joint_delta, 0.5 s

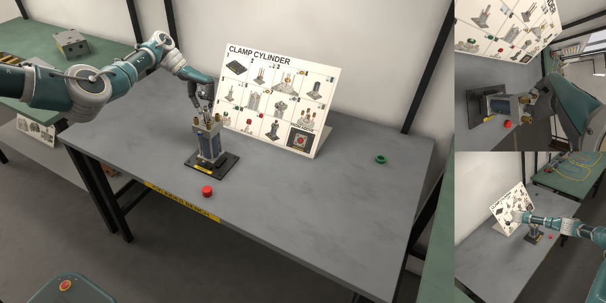R joints 51 24 -45 51 1 -91 54, 639 -363 196, -37 -33 -87, 66 -75 0, 3, tips 15 34 124, 16 58 126, 6 45 64, -10 42 57, -22 41 51. Torso joints 900. Base. Camera -12 -885 771, 61 42 -67, 53 -85 -6

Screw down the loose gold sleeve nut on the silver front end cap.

R376707468795634795200507t500495499i499505499m500500501r500500500l500499501 B500500500
